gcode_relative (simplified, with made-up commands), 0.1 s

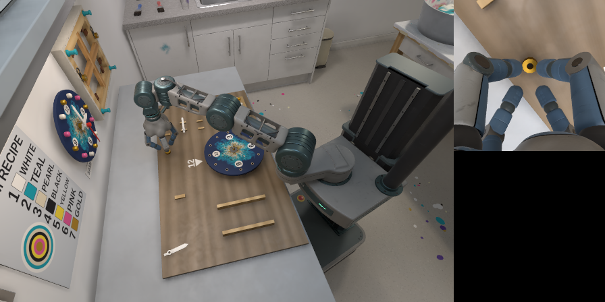R 569 -442 68, 0 0 -100, 5 100 0, 32, tips 0 -25 158, 25 0 157, 0 25 157, -26 0 157. Base. Camera 633 302 839, -27 -57 -77, -87 49 -6

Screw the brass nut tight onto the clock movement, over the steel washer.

G91 G1 X-0.3 Y0.2 Z-7.7 A0.0 B0.0 C1.1 S31.9
